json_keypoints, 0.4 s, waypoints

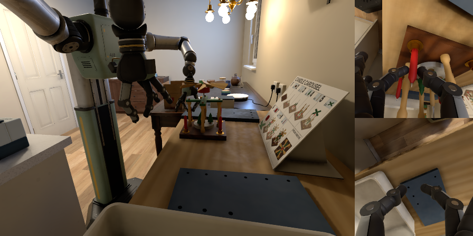R 522 -383 241, 0 2 -100, 10 99 1, 23, tips 0 -21 145, 23 102 129, 0 19 147, -23 102 129. L 439 171 95, 19 -44 -88, 89 46 -4, 12, tips 0 14 146, 23 -82 143, 0 -16 147, -23 -82 143. Base. Camera 802 -737 371, -42 85 -32, 90 43 -5
{"right": {"points": [522.0, -385.1, 360.8, 519.8, -404.5, 240.5, 524.2, -362.1, 241.2], "thumb": [0.0, -21.3, 145.2], "index": [23.0, 102.3, 129.4], "middle": [0.0, 19.1, 146.5], "ring": [-23.0, 102.3, 129.4]}, "left": {"points": [416.0, 223.6, 199.9, 453.4, 178.0, 94.2, 424.9, 163.3, 95.3], "thumb": [0.0, 14.3, 145.5], "index": [23.0, -82.0, 142.9], "middle": [0.0, -15.5, 147.2], "ring": [-23.0, -81.8, 142.7]}, "base": [0.0, 0.0, 0.000]}

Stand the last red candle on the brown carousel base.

{"right": {"points": [522.3, -385.2, 360.7, 520.0, -404.6, 240.4, 524.3, -362.2, 241.0], "thumb": [0.0, -21.1, 145.8], "index": [23.0, 102.9, 129.5], "middle": [0.0, 18.6, 146.9], "ring": [-23.0, 103.0, 129.5]}, "left": {"points": [414.7, 225.8, 207.2, 460.0, 184.4, 101.1, 415.7, 161.5, 102.9], "thumb": [0.0, 25.1, 144.6], "index": [23.0, -94.0, 135.9], "middle": [0.0, -25.1, 146.2], "ring": [-23.0, -92.8, 136.6]}, "base": [0.2, -0.1, 0.000]}
